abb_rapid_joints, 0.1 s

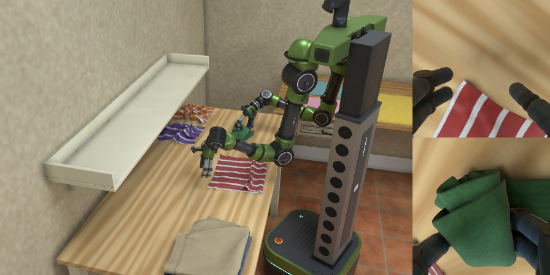R joints -12 2 101 63 -69 112, 511 31 37, 13 49 -86, -23 -83 -51, 27, tips 0 -23 146, 12 21 147, -12 21 146. L joints 57 3 118 43 -106 99, 373 529 86, 14 18 -97, 80 -61 0, 60, tips 0 39 145, 12 -38 146, -12 -38 146. Torso joints 588. Base. Camera -659 1669 1182, 57 -64 -51, -76 -65 -2
T_ROB_R: MoveAbsJ [-12.2,1.9,100.8,63.2,-69.4,112.5], vmax, fine, tool0;
T_ROB_R: g_MoveTo 26.9;
T_ROB_R: Set_thumb [0.0,-22.7,145.7];
T_ROB_R: Set_index [11.5,21.4,146.7];
T_ROB_R: Set_middle [-11.5,21.3,146.3];
T_ROB_L: MoveAbsJ [56.6,3.2,118.3,43.1,-105.9,99.4], vmax, fine, tool0;
T_ROB_L: g_MoveTo 60.0;
T_ROB_L: Set_thumb [0.0,39.0,145.3];
T_ROB_L: Set_index [11.5,-38.0,146.2];
T_ROB_L: Set_middle [-11.5,-38.2,146.1];
Set_torso [588.1];
Set_base [0.0,0.0,0.0];

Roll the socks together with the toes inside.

T_ROB_R: MoveAbsJ [-13.4,2.7,102.0,57.7,-71.2,116.4], vmax, fine, tool0;
T_ROB_R: g_MoveTo 36.2;
T_ROB_R: Set_thumb [0.0,-28.7,145.7];
T_ROB_R: Set_index [11.5,26.4,146.7];
T_ROB_R: Set_middle [-11.5,27.3,146.3];
T_ROB_L: g_MoveTo 60.4;
T_ROB_L: Set_thumb [0.0,39.5,145.3];
T_ROB_L: Set_index [11.5,-38.2,146.2];
T_ROB_L: Set_middle [-11.5,-38.5,146.1];
Set_base [0.1,-0.1,0.0];
